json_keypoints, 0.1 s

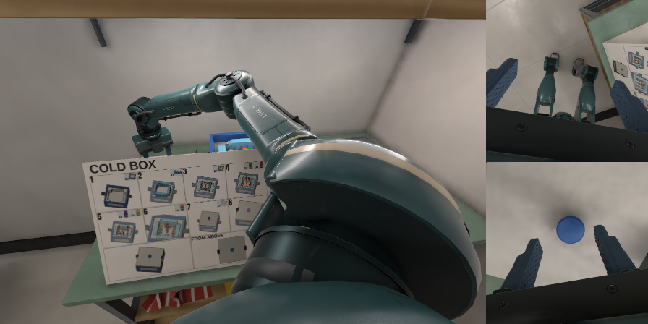R 613 -372 904, 16 -7 -98, -35 -94 1, 62. L 469 103 1190, 0 0 -100, 0 -100 0, 110. Base. Head -59 38. Camera 74 -74 1309, 41 -68 -61, -86 -51 0
{"right": {"points": [593.4, -363.1, 1021.6, 627.4, -333.4, 903.1, 598.6, -410.0, 903.9]}, "left": {"points": [469.4, 102.9, 1309.9, 469.4, 37.9, 1189.9, 469.4, 167.9, 1189.9]}, "base": [0.0, 0.0, 0.000], "head": [-1.031, 0.660]}

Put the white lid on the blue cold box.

{"right": {"points": [593.0, -364.5, 1013.6, 627.0, -334.7, 895.1, 598.2, -411.4, 895.9]}, "base": [-0.2, -0.2, 0.000]}
